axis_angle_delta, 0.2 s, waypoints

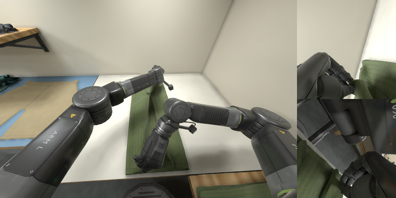R 269 1 55, 8 52 -85, -99 16 0, 0, tips 16 41 123, 20 56 125, 5 56 125, -12 51 122, -28 53 110. L 768 -88 86, 57 27 -78, -74 57 -35, 1, tips 15 -38 126, 22 -54 127, 3 -53 127, -13 -46 122, -27 -49 109. Base. Head -3 35. Camera 161 -6 472, 71 -4 -70, -5 -100 1

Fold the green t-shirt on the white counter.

right position: 0.1 -0.7 -1.5; rotation: 0.99 -0.17 0.01 2.1; gripper: 0.0; thumb: 0.1 0.8 -0.3; index: 0.0 -0.7 -0.2; middle: 0.0 -0.3 -0.1; ring: 0.0 0.1 0.0; little: 0.0 0.0 0.0
left position: 0.0 -1.3 -2.6; rotation: 0.28 -0.85 -0.44 1.7; gripper: 0.0; thumb: 0.2 -2.3 -0.9; index: -0.2 1.4 -0.6; middle: 0.0 0.8 -0.4; ring: 0.0 -0.1 0.0; little: 0.0 0.0 0.0
base: 0.0 0.0 0.0
head: 0.0 0.1
